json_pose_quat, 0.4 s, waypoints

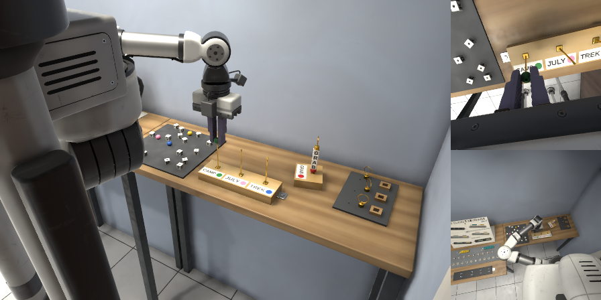R 601 95 914, 0 0 -100, 15 -99 0, 14. Base. Camera 50 -386 1323, 66 54 -52, 63 -77 -1
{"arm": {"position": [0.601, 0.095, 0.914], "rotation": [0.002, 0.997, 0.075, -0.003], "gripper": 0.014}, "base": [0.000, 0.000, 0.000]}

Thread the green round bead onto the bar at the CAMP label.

{"arm": {"position": [0.600, 0.095, 0.911], "gripper": 0.000}}
